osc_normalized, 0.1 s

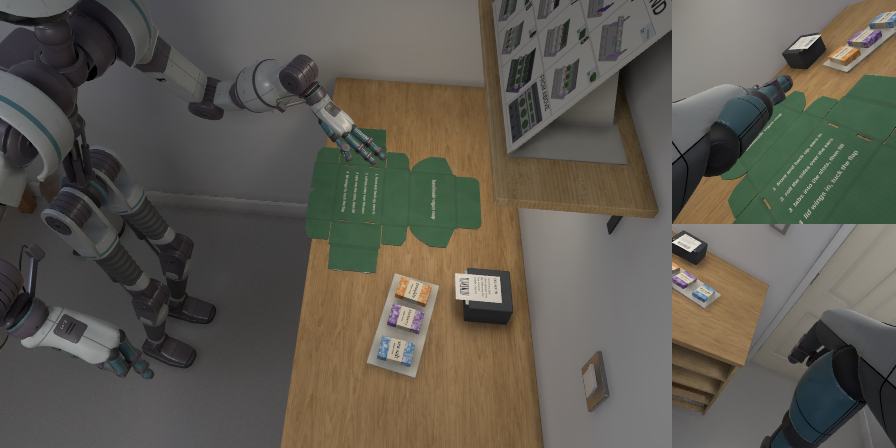R 434 -560 1265, 0 0 -100, 100 0 0, 83, tips 21 -14 152, 22 124 154, 8 54 95. L 612 269 994, 15 -5 -99, -95 26 -16, 36, tips 76 -127 92, 37 -177 121, 6 -189 126. Base. Camera 916 -831 2220, -16 56 -81, 96 28 0

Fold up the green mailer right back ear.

[0.072, 0.111, -0.050, 0.000, 0.000, 0.042, -0.25, 0.000, 0.025, 0.000, 0.005, -0.026, -0.004, 0.000, 0.000, 0.000, 0.001, 0.000, -0.144, -0.004, -0.014, 0.000, 0.42, 0.006, 0.003, 0.000, -0.006, -0.013, -0.019, 0.000, 0.000, 0.000, 0.000, 0.000, 0.000]
